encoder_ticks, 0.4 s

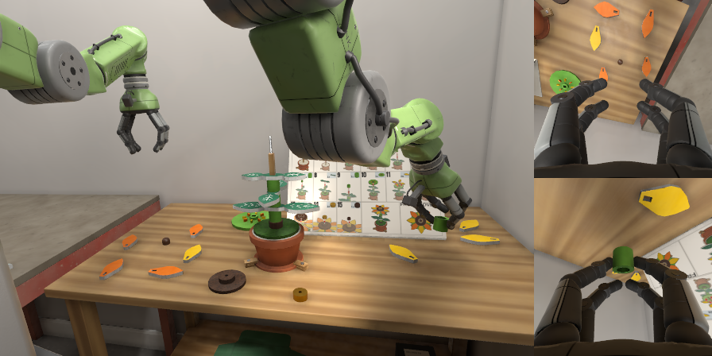R joints 16 12 11 66 150 70 92, 610 -393 110, 42 -29 -86, 57 82 0, 23, tips 18 -19 147, 18 20 147, -18 11 144, -18 -9 143. L joints 18 -8 70 50 58 -146 -25, 498 331 284, -1 0 -100, -42 91 0, 45, tips 19 30 147, 18 -30 147, -18 -30 146, -18 30 146. Torso joints 827. Base. Camera -149 -307 402, 88 40 -26, 39 -92 -7
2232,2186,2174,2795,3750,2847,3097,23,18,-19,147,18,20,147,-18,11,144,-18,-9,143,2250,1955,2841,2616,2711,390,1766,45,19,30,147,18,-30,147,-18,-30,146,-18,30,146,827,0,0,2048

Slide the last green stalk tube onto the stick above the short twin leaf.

2178,2175,2259,2826,3676,3146,3003,9,18,-17,146,18,17,146,-18,17,146,-18,-15,146,2250,1955,2841,2617,2712,390,1766,45,19,31,147,18,-31,147,-18,-30,147,-18,30,146,827,0,0,2048
